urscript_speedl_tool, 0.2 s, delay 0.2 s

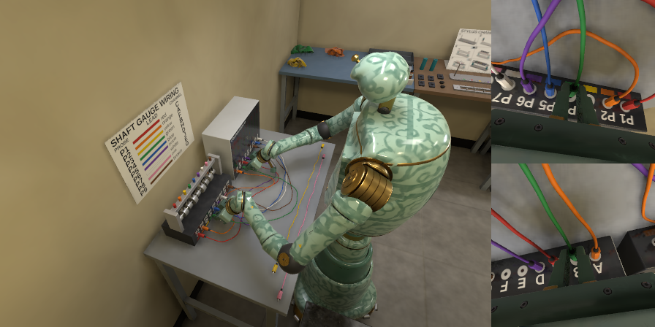R -40 970 1002, -60 76 25, -39 -1 -92, 13. L -172 972 704, -59 77 24, -39 -1 -92, 13. Base. Camera 1014, -3 68 73, 100 5 0

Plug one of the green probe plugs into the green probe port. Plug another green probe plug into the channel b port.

speedl(in_tool([-0.023, -0.002, 0.023, 0.00, 0.00, 0.00]), a=5) # right
rq_move(255) # right
speedl(in_tool([-0.028, -0.004, 0.024, 0.00, 0.00, 0.00]), a=5) # left
rq_move(255) # left
set_base([-0.002, 0.000, 0.00])
